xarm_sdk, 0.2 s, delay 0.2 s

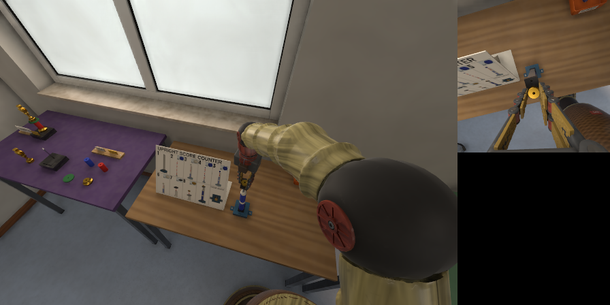R 437 371 316, 0 0 -100, 3 -100 0, 26. Camera 42 233 995, 57 31 -76, 48 -88 0
arm.set_servo_cartesian([437.5, 371.3, 316.3, 179.8, -0.3, 1.5])
arm.set_gripper_position(165)

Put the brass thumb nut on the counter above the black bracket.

arm.set_servo_cartesian([438.2, 371.0, 314.6, 180.3, -0.2, -50.3])
arm.set_gripper_position(104)
